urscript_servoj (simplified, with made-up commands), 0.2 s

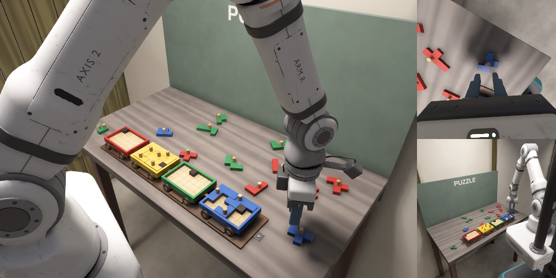R joints 14 35 120 0 25 31, 500 -111 64, 0 0 -100, -71 -71 0, 25. Torso joints 434. Base. Camera 115 -399 589, 43 69 -58, 84 -55 -3
servoj([0.2460, 0.6143, 2.0889, -0.0063, 0.4330, 0.5422])
rq_move(197)
set_torso([0.434])
set_base([0.000, 0.000, 0.0000])

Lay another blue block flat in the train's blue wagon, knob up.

servoj([0.2791, 0.6772, 2.0375, 0.0046, 0.4331, 0.5428])
set_base([0.000, 0.000, 0.0001])
